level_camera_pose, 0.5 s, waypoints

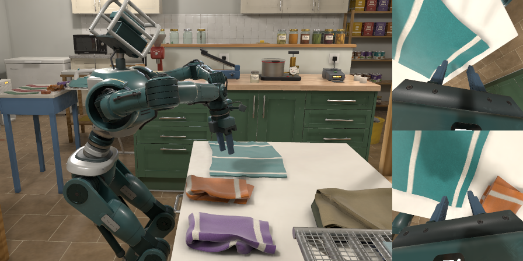R 108 420 1204, 20 98 0, 46 -9 -88, 47. L 127 420 1509, 19 98 1, -47 8 88, 47. Base. Camera 1312, 0 28 96, 100 0 0
R527605551520598500546491412047 L532605627519598501453508588047 B500500500

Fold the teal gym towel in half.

R539603554507600500587494451050 L544603624508600501414506550050
